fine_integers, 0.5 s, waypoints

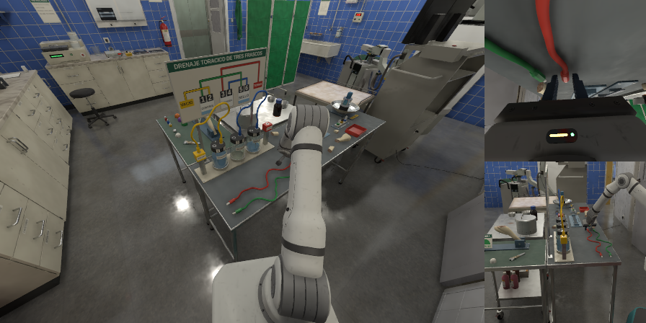R 691 -287 20, 34 -55 -77, 85 52 0, 28. Base. Camera 6 139 700, 72 -10 -69, -14 -99 0
69104,-28734,2020,12164,21801,-4440,2819,0,0,0

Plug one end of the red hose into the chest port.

69085,-28743,1337,12171,21880,-4477,16,-7,0,0
